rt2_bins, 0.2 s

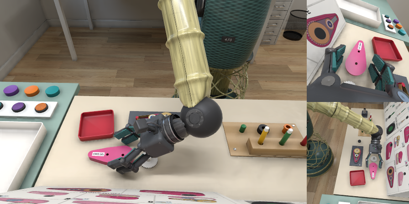R 868 -321 833, 10 -79 -60, -99 -13 0, 76. Camera 1164 -184 1311, -71 -12 -69, -17 99 -1

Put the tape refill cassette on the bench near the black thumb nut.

0 128 128 135 128 128 128 82
